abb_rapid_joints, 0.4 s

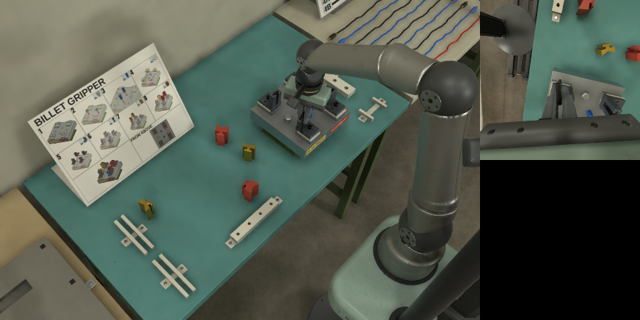R joints 13 10 5 113 -1 58 -116, 457 -61 220, -2 0 -100, 95 32 -2, 6. Torso joints 539. Base. Camera -17 663 1251, 40 -40 -82, -71 -71 0
MoveAbsJ [13.1,9.9,5.4,113.0,-1.3,58.1,-115.9], vmax, fine, tool0;
g_MoveTo 5.6;
Set_torso [538.6];
Set_base [0.0,0.0,0.0];

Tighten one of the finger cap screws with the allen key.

MoveAbsJ [17.8,11.0,3.9,110.4,-1.0,58.5,-129.4], vmax, fine, tool0;
g_MoveTo 0.2;
Set_base [0.0,-0.1,0.0];
